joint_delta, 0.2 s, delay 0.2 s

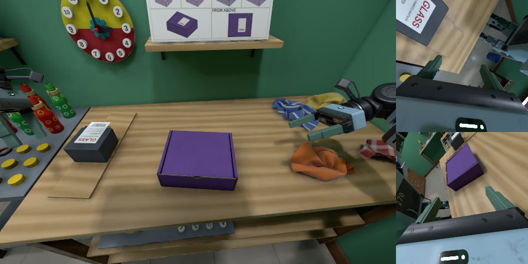R joints 93 56 -51 72 134 -90 -54, 556 -312 943, -6 90 -43, 91 -13 -40, 105. L joints 149 55 -124 67 -49 108 125, 495 435 971, -40 -32 -86, -79 -34 50, 90. Torso joints 344. Base. Head 0 43. Camera 218 -1 1249, 73 0 -68, 0 -100 0

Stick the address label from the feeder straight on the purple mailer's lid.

R500500500502500501501500 L500501500500500500499500 B490560428 E499500
